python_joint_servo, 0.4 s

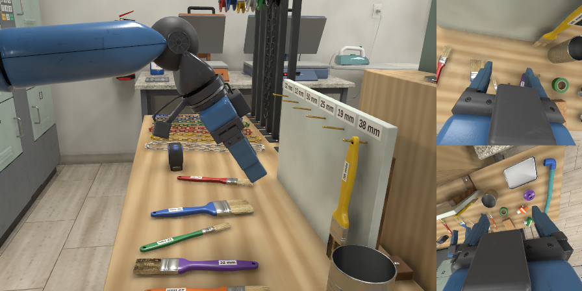R joints -23 41 72 0 -113 23, 606 11 1129, 0 0 -100, 0 -100 0, 94. L joints 18 -15 110 7 -62 -15, 449 310 953, 55 6 -84, 8 -100 -2, 71. Torso joints 845. Base. Camera 384 -230 1166, 2 95 -32, 100 -2 1
right.servo_j([-0.407, 0.718, 1.262, 0.000, -1.981, 0.407])
right.gripper.move(0.094)
left.servo_j([0.315, -0.265, 1.921, 0.125, -1.088, -0.266])
left.gripper.move(0.071)
torso.move(0.845)
base.move(0.000, 0.000, 0.000)

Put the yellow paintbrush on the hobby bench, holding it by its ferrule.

right.servo_j([-0.407, 0.719, 1.260, 0.000, -1.979, 0.407])
left.servo_j([0.054, -0.282, 1.720, -0.104, -0.580, 0.113])
left.gripper.move(0.062)
